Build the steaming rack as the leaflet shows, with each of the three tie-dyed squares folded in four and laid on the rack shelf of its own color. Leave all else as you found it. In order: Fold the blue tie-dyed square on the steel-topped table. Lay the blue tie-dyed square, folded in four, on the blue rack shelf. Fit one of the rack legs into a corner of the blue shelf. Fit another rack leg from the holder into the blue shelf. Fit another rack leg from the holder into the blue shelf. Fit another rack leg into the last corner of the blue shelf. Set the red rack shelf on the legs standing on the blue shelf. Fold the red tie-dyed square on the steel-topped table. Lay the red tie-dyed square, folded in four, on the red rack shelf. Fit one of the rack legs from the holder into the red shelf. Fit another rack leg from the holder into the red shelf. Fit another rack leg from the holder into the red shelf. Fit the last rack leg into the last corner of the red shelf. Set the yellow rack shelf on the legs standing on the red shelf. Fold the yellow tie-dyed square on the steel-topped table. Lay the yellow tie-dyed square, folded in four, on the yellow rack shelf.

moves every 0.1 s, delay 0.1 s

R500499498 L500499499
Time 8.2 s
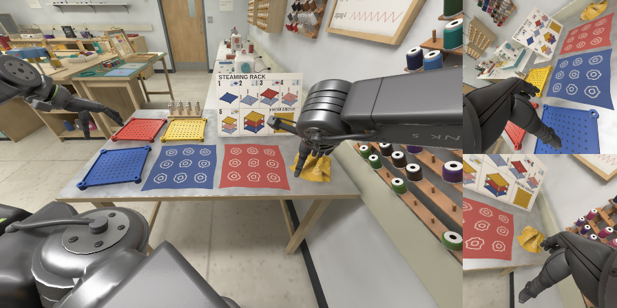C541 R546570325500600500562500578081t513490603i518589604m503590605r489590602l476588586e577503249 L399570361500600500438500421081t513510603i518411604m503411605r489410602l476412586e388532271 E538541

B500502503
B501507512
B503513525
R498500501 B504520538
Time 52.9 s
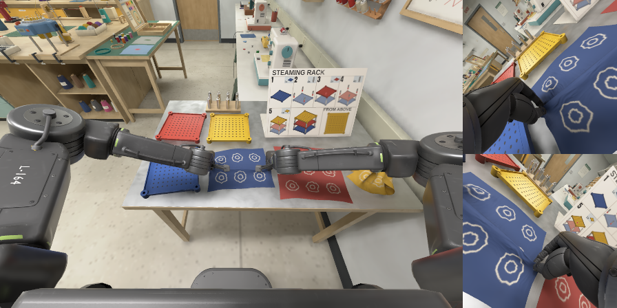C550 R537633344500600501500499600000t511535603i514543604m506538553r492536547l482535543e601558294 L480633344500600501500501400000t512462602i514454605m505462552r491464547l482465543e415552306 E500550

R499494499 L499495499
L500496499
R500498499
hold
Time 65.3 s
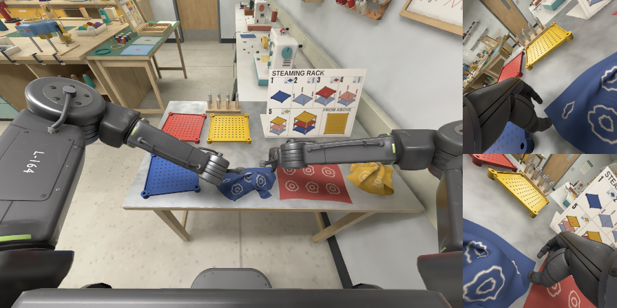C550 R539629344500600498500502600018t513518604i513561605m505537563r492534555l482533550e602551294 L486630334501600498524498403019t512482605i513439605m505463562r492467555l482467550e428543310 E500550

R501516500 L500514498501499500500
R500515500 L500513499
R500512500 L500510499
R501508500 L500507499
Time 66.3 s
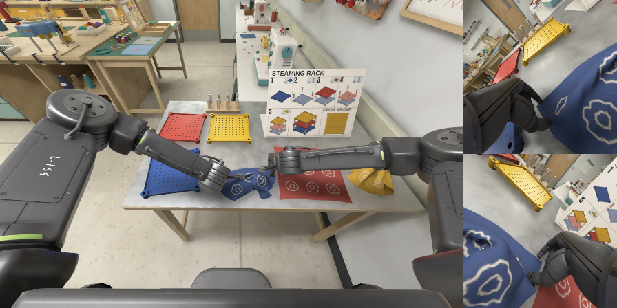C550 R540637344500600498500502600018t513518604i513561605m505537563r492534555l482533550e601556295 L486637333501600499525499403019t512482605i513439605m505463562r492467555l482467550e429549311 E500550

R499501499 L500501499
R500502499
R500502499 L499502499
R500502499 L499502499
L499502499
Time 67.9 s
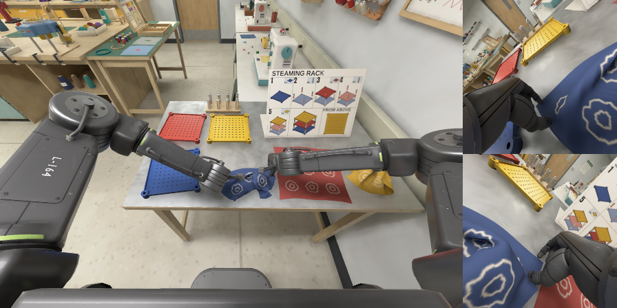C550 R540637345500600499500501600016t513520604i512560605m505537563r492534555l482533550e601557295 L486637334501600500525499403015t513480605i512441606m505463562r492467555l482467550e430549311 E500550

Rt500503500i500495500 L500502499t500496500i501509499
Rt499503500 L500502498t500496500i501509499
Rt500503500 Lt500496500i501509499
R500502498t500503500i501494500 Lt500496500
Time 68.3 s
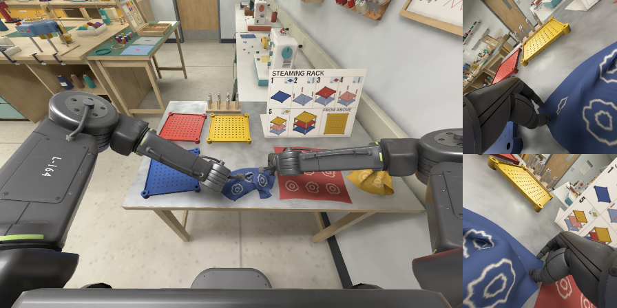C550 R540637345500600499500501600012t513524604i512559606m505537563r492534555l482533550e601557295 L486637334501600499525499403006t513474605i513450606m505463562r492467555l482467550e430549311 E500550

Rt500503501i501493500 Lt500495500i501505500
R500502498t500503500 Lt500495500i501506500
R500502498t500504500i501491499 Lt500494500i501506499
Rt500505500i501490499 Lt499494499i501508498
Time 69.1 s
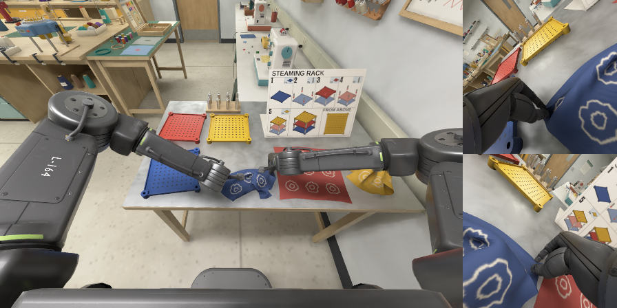C550 R540637345500600499500501600000t513531605i513550607m505537563r492534555l482533550e601557295 L486637333501600499525499403000t513467606i514455606m505463562r492467555l482467550e430549311 E500550

Rt500506500i502490498 Lt500488495i502514495m500500497r500500497l501500498
Rt500508499i501494498 Lt501485494i503515494
Rt500507498i501492498m500500499 Lt501485495m500500497
Rt501510496i501490497m500500498r500500499l500500499 Lm500500497r500500498l501500498
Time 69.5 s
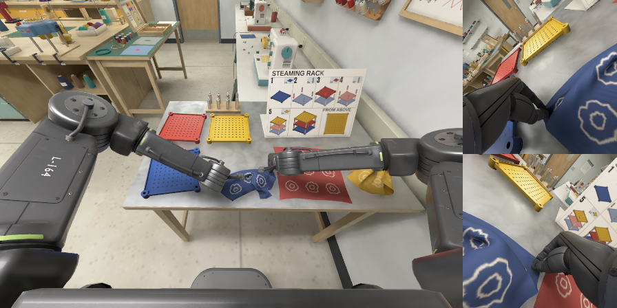C550 R540637344500600498500502600000t512535606i514543605m505537563r492534555l482533550e601557295 L486637334501600499525499403000t513468605i514457606m505463560r492467553l482467548e430549311 E500550

R500501500t502514494i503486494m500500497r500500497l500500498 Lr500500498
Rm500500497 Lm500500497r500500498l500500498
Rt502516495i503486494m500500497l500500498 Lr500500498l500500498
R500502499m500500497r500500498l501500498 Lm500500498r500500498
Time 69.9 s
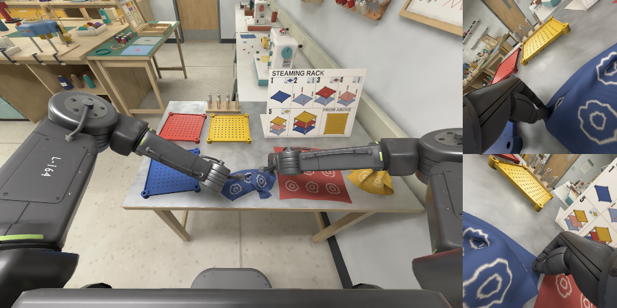C550 R540637344500600498500502600000t511534605i514540604m505537559r492534552l482533548e601557295 L486637333501600499525499403000t513467605i514456606m505463556r492467551l482467546e430549311 E500550

Rt503518495r500500498 Lm500500498r500500498l500499498
Rm500500497r500500498l500500498 Lm500500498r500499498
Rr500500498l500500498 Lm500500498
R500501500m500500498r500500498 L500503500m500499498l500499499
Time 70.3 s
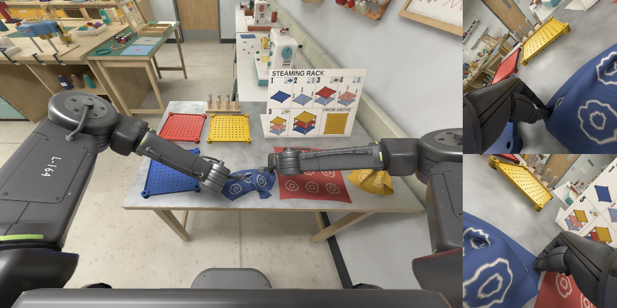C550 R539637344500600498500502600000t510535606i514541605m505537556r492534550l482533546e601557295 L486637334501600499525499403000t513467605i514456606m505463554r492466548l482466544e430549311 E500550

Rm500500498r500500498l500501498 Lr500499499
Rm500500498r500501498 L499502500
Rm500500498 Lr500499499
Rm500501498l500501499 Lr500499499
Rr499501499
Lr499499500
hold
Rr500501500
hold
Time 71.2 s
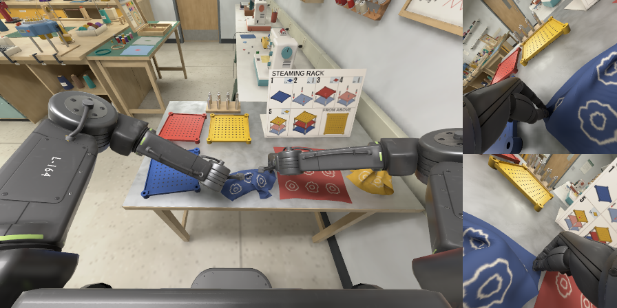C550 R539637344500600498500502600000t510535606i514541605m505538553r492536547l482535543e601557295 L486637334501600499525499403000t513467605i514456606m505462552r491464547l482465543e430549311 E500550

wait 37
R500500499 L500500499
R500498499 L500499499500501501500
R500495499 L500496500
R499492498501499500500 L500493499500502501500
R499489498t504516494 L500490499500502500500
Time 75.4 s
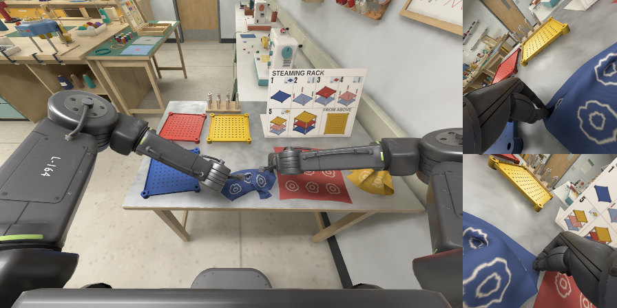C550 R540637344500600498500502600000t510535605i514541605m505538553r492536547l482535543e601557295 L486637333500600499524499403000t513467605i514456606m505462552r491464547l482465543e430549311 E500550

R499489497 L500488499500502500500
R499489498 L500489499
R499490498t503501499i500501500m500499503r500499502l500499502 L501490500500502500500
R499492499i501500500m500499505r500498504l501498504 L501492500
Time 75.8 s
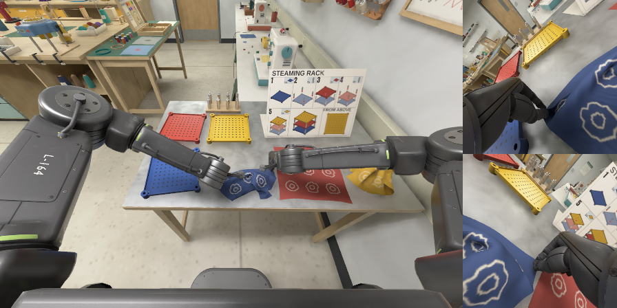C550 R539633344500600499500501600000t510536605i514542605m505538553r492536547l482535543e602555294 L486633333500600498522499402000t513467605i514456606m505462552r491464547l482465543e429547310 E500550

R499494499t502503498i501498499m500499506r500498505l501498505
Rt501506498i501495499 L500497499
Rt501506498m500500501r500500501l500500501
Ri501495498l500501499
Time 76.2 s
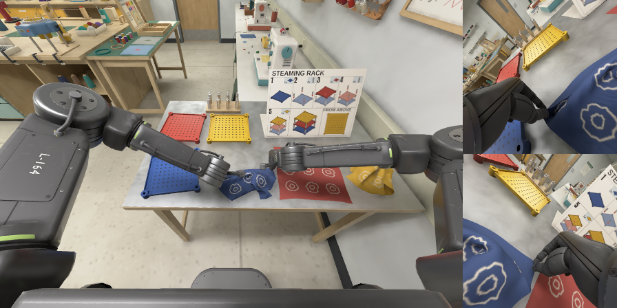C550 R539631344500600499500501600000t511535605i515543606m505537559r492534552l482533548e603554294 L487631334500600498521499402000t513467605i514456606m505462552r491464547l482465543e428545310 E500550

Rr500500499
Rm500500499r500500499
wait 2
Rt501503498i500498499
Rt501495500i500505501m500500502r500500502l500500501
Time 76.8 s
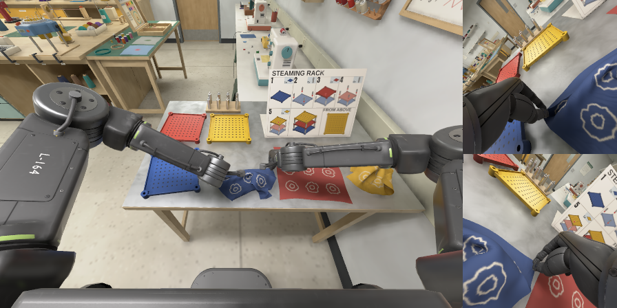C550 R539631344500600499500501600000t511535604i515543605m505537557r492534551l482534547e603554294 L487631334500600498521499402000t513467605i514456606m505462552r491464547l482465543e428545310 E500550

Rt501486500i499514501m500500504r500499503
Rt501484500i499516500m500500505
Ri498512500r500500502l500500501
Rl500500501
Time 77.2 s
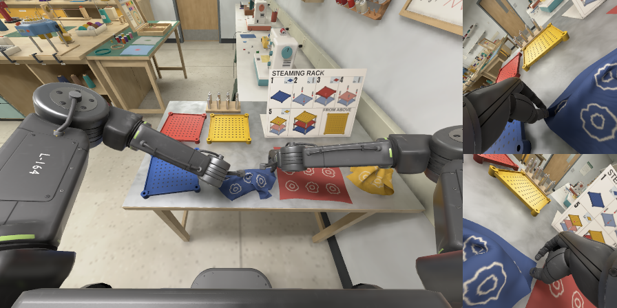C550 R539631344500600499500501600012t512522604i515556606m505537562r492533554l482534548e603554294 L487631334500600498521498402000t513467605i514456606m505462552r491464547l482465543e428545310 E500550

Rt500498500r500500501l500500501
Rr500500501l500500501
hold
Ri499500499l501499501
Rt500501500
R499501498i499500500
R499502497
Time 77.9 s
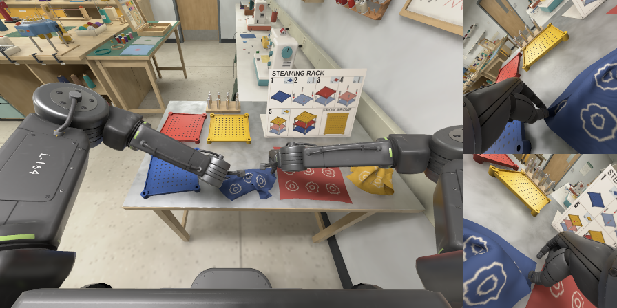C550 R539631344500600499500501600017t512519604i513559605m505537563r492534556l482533550e603554294 L487631334500600498521499402000t513467605i514456606m505462552r491464547l482465543e428545310 E500550

R499504496501500500500
R499506496
R499508496
R499508497
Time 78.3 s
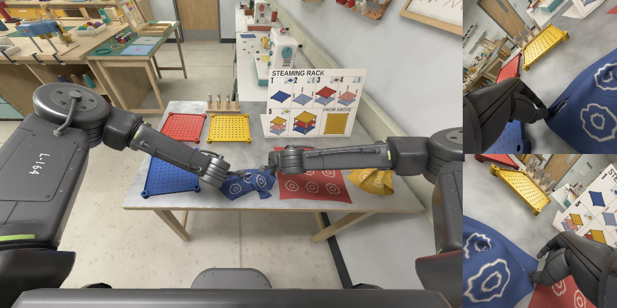C550 R539633343500600500500500600016t512520604i512560606m505537563r492534556l482533550e603555294 L487631334500600498521499402000t513467605i514456606m505462552r491464547l482465543e428545310 E500550

R499508497
R499507498
R499505498
R500503499i500499499
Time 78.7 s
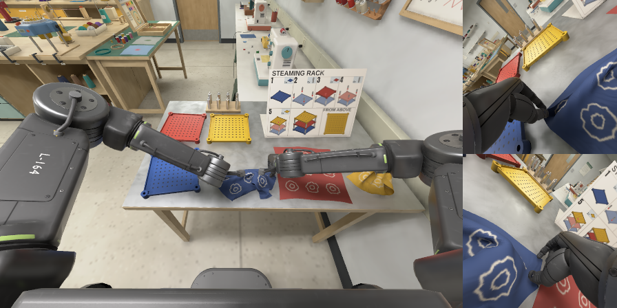C550 R539636342500600500500500600016t512520604i512560606m505537563r492534556l482533550e602557294 L487631334500600498521499402000t513467605i514456606m505462552r491464547l482465543e428545310 E500550

hold
Ri500499500
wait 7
R499500499
R499502499
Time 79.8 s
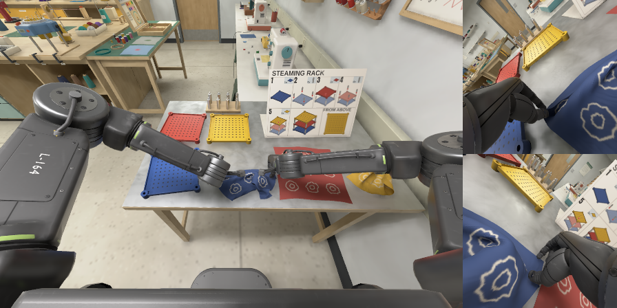C550 R539637342500600500500500600016t512520604i513559606m505537563r492534556l482533550e602558294 L487631334500600498521499402000t513467605i514456606m505462552r491464547l482465543e428545310 E500550

hold
R500503499
R500503499
R500503499
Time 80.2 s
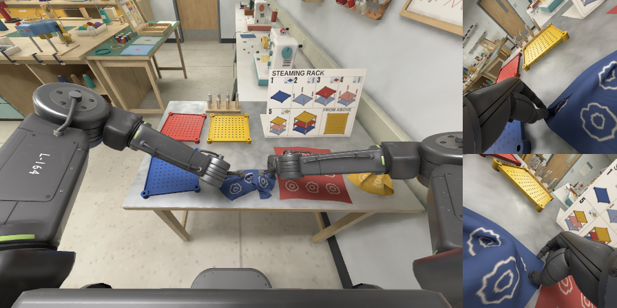C550 R539637342500600500500500600016t512520604i513559606m505537563r492534556l482533550e602558294 L487631334500600498521499402000t513467605i514456606m505462552r491464547l482465543e428545310 E500550

Rt501500501
hold
R500502499
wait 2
R500502499501501500500
hold
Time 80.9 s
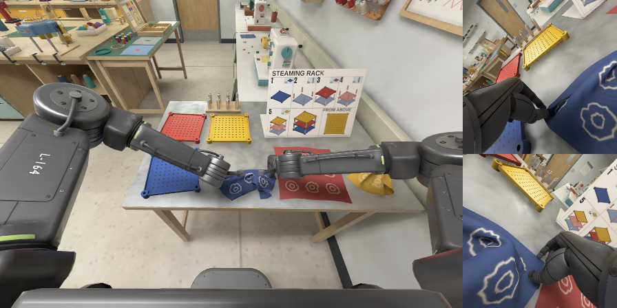C550 R539637342500600499500501600015t512520605i513559606m505537563r492534556l482533550e602558294 L487632334500600498521499402000t513467605i514456606m505462552r491464547l482465543e428545311 E500550

Rt501499500
hold
Rt502499500
hold
Rt502499500
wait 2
Rt501501500i500497500
Rt500504500i500494500
hold
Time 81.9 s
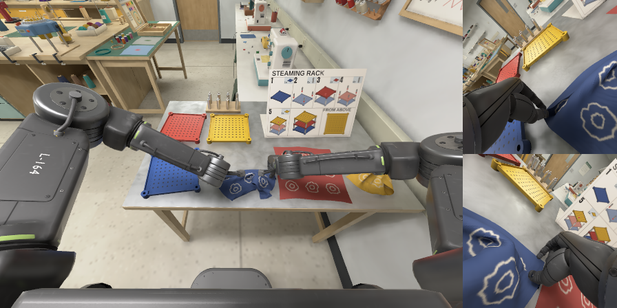C550 R539637342500600500500500600015t512520604i513559606m505537563r492534556l482533550e602558294 L487631334500600498521499402000t513467605i514456606m505462552r491464547l482465543e428545310 E500550

Rt500504500i500493499
Rt501504500i501493499
R500501499i501494500
R500501500t501504500i501496500
